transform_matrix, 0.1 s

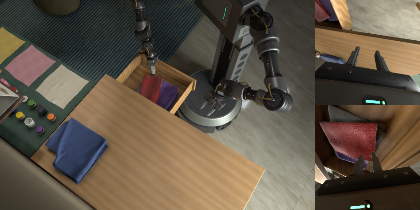R 446 -143 778, 7 37 -93, -51 -78 -35, 23. L 394 341 944, 49 -4 -87, -18 97 -15, 44. Base. Camera 987 853 2482, -22 -40 -89, -85 53 -3
right matrix: 0.855 -0.514 0.069 0.446 -0.500 -0.784 0.369 -0.143 -0.136 -0.349 -0.927 0.778; gripper: 0.023
left matrix: -0.851 -0.184 0.491 0.394 -0.234 0.971 -0.043 0.341 -0.469 -0.152 -0.870 0.944; gripper: 0.044
base: 0.000 0.000 0.000

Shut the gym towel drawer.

right matrix: 0.834 -0.544 0.092 0.442 -0.536 -0.757 0.373 -0.147 -0.133 -0.361 -0.923 0.795; gripper: 0.024
